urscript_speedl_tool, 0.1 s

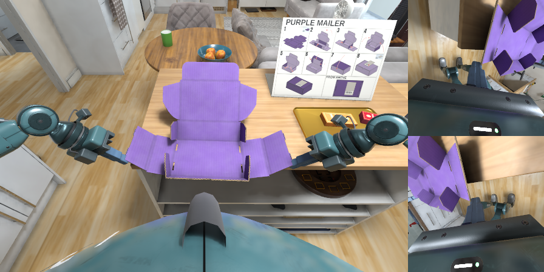R 249 440 285, -56 82 14, 83 56 0, 0. L -226 440 300, 55 83 10, 84 -54 -6, 0. Base. Head 0 49. Camera 1366, 0 75 66, 100 0 0

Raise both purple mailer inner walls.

speedl(in_tool([0.019, -0.178, -0.022, 0.00, 0.00, 0.00]), a=5) # right
rq_move(255) # right
speedl(in_tool([0.011, 0.177, -0.018, 0.00, 0.00, 0.00]), a=5) # left
rq_move(254) # left
set_base([0.000, 0.000, 0.00])
set_head([0.00, 0.00])
